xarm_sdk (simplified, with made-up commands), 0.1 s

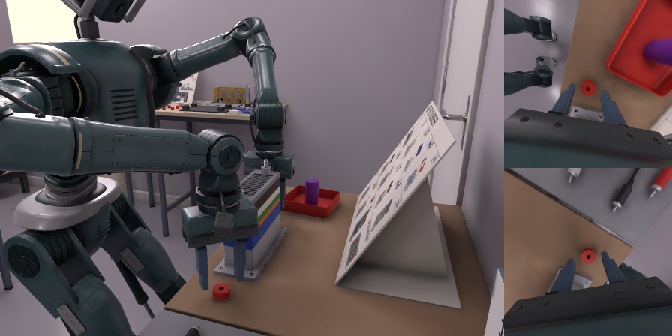R 405 -294 36, -1 0 -100, -83 -56 1, 48. L 428 23 36, -1 0 -100, 100 -7 -1, 48. Base. Camera 573 -824 393, -20 93 -30, 98 21 -1
right.set_servo_cartesian([404.5, -293.7, 36.4, 179.7, 0.2, -55.9])
right.set_gripper_position(373)
left.set_servo_cartesian([428.3, 22.8, 35.8, -179.6, 0.0, 86.0])
left.set_gripper_position(369)
base.move(0.0, 0.0, 0.0)

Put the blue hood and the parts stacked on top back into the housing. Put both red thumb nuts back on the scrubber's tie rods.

right.set_servo_cartesian([404.5, -293.7, 21.4, 179.7, 0.2, -53.8])
left.set_servo_cartesian([427.6, 22.1, 20.8, -179.6, 0.0, 87.9])
base.move(-0.1, -0.2, 0.0)
